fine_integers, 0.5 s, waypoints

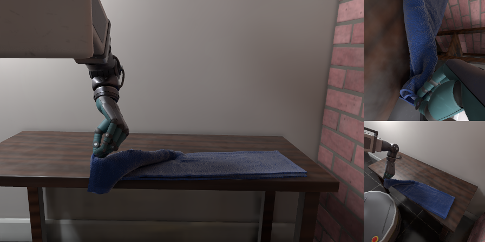R 270 210 61, -64 -6 -77, 41 -87 -28, 0, tips 18 41 121, 21 56 121, 5 51 119, -13 58 119, -28 75 108. Camera -34 -447 310, 64 74 -23, 76 -65 3
26966,21012,6149,-27412,-7495,10173,0,1772,4069,12134,2114,5578,12107,467,5068,11922,-1262,5801,11924,-2780,7545,10756

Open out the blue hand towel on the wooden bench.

28431,28544,5160,-27297,-8953,7961,57,1905,4873,11820,2057,4856,11861,480,4877,11805,-1215,5762,11970,-2769,7545,10790
